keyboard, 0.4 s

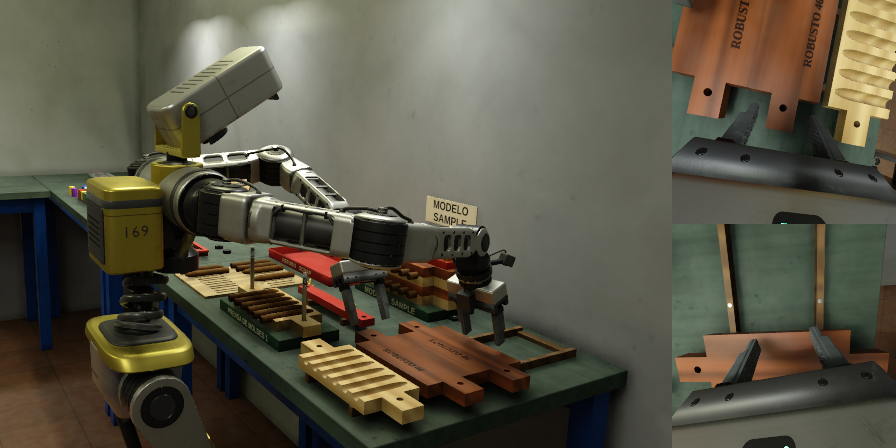R 311 471 1287, 23 95 20, 67 -1 -74, 70. L 85 461 1342, 25 88 -40, -85 0 -53, 68. Base. Camera 1400, 1 19 98, 100 -3 0

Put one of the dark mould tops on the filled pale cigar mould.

R> a31 r5 s89 i2 q37 l1
